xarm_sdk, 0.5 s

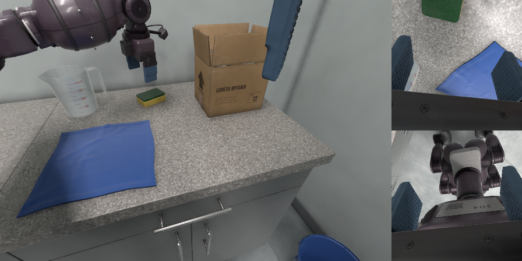R 459 1 299, 0 0 -100, 0 -100 0, 94. L 721 463 141, 5 13 -99, -33 -93 -14, 94. Camera 306 41 337, 69 38 -61, 48 -88 0
right.set_servo_cartesian([458.8, 1.0, 298.9, 180.0, 0.0, 0.0])
right.set_gripper_position(850)
left.set_servo_cartesian([721.3, 463.3, 140.9, -172.2, -0.1, -19.4])
left.set_gripper_position(850)

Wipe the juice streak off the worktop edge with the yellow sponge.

finish()
